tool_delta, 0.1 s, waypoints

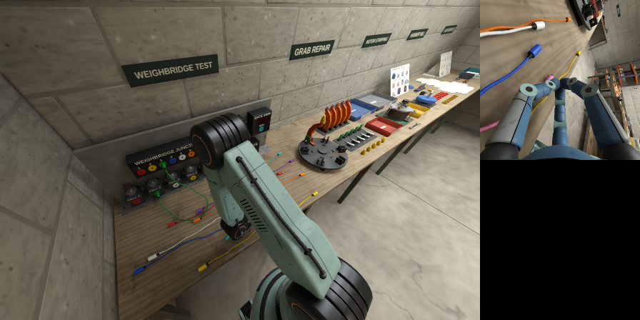R 165 664 380, 74 43 52, 67 -44 -60, 0, tips 0 -7 147, 6 3 147, -7 4 147. Base. Camera 1567, 0 69 72, 100 0 0

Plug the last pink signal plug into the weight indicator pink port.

R497498497498496502500t500497500i501501499m498501499 B500500500
